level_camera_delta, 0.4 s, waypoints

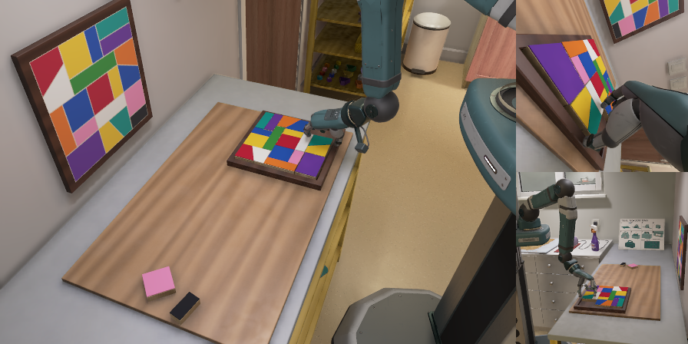R 176 694 922, 6 90 43, -92 -12 36, 43, tips 15 7 125, 15 86 125, 6 44 73. Base. Camera 746, 0 66 75, 100 0 0

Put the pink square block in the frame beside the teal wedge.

R506486516496502494499t500502500i500497500m500500500 B500500500
